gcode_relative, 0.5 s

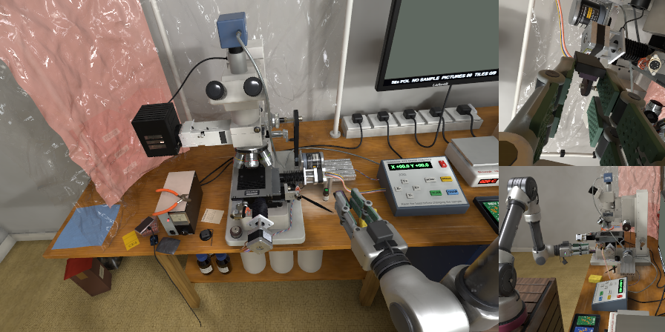R 518 429 163, 97 24 -4, -24 97 0, 25. Camera 110 580 663, 74 10 -67, 3 -99 -12

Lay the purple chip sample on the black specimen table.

G91 G1 X13.6 Y84.0 Z37.4 A0.3 B-0.5 C19.4 S19.8
